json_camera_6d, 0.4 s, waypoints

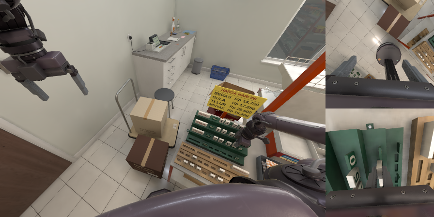R 502 242 740, 0 67 75, -46 66 -59, 11. L -322 -49 357, 0 67 74, 97 -18 16, 110. Base. Head -14 48. Camera 828, 0 -67 -74
{"right": {"position": [0.502, 0.242, 0.740], "rotation": [0.890, 0.342, -0.301, -0.455, 0.663, -0.594], "gripper": 0.011}, "left": {"position": [-0.322, -0.049, 0.357], "rotation": [-0.237, -0.721, 0.651, 0.971, -0.177, 0.158], "gripper": 0.110}, "base": [0.000, 0.000, 0.000], "head": [-0.239, 0.836]}

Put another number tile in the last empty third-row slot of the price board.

{"right": {"position": [0.502, 0.247, 0.746], "rotation": [0.890, 0.340, -0.305, -0.456, 0.665, -0.591], "gripper": 0.000}, "left": {"position": [-0.323, -0.049, 0.357], "rotation": [-0.238, -0.722, 0.650, 0.971, -0.178, 0.158], "gripper": 0.110}, "base": [0.000, 0.000, 0.000], "head": [-0.229, 0.829]}
